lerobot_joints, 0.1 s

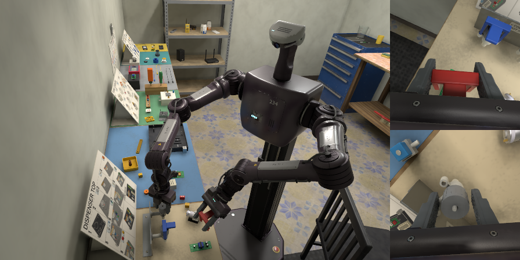R joints 73 18 -88 53 -77 -11 105, 585 -159 93, 0 0 -100, -31 95 0, 45. L joints 95 29 -122 108 -37 -41 -35, 551 42 177, 65 -15 -74, -22 -98 0, 54. Torso joints 876. Base. Camera 1005 438 1037, -58 -58 -58, -73 69 4
{"right_j1.pos": 73.3, "right_j2.pos": 18.5, "right_j3.pos": -88.4, "right_j4.pos": 52.9, "right_j5.pos": -77.4, "right_j6.pos": -11.2, "right_j7.pos": 105.0, "right_grip.pos": 41, "left_j1.pos": 95.3, "left_j2.pos": 29.0, "left_j3.pos": -121.8, "left_j4.pos": 108.0, "left_j5.pos": -37.3, "left_j6.pos": -40.9, "left_j7.pos": -35.2, "left_grip.pos": 49, "t1.pos": 876.1, "forward.pos": 0.0, "left.pos": 0.0, "turn_left.pos": 0.0}

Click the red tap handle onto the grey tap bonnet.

{"right_j1.pos": 75.8, "right_j2.pos": 18.3, "right_j3.pos": -94.1, "right_j4.pos": 53.9, "right_j5.pos": -75.3, "right_j6.pos": -6.9, "right_j7.pos": 81.5, "right_grip.pos": 41, "left_j1.pos": 95.3, "left_j2.pos": 29.0, "left_j3.pos": -121.8, "left_j4.pos": 108.0, "left_j5.pos": -37.3, "left_j6.pos": -40.9, "left_j7.pos": -35.2, "left_grip.pos": 40, "t1.pos": 876.1, "forward.pos": -0.2, "left.pos": 0.1, "turn_left.pos": 0.0}
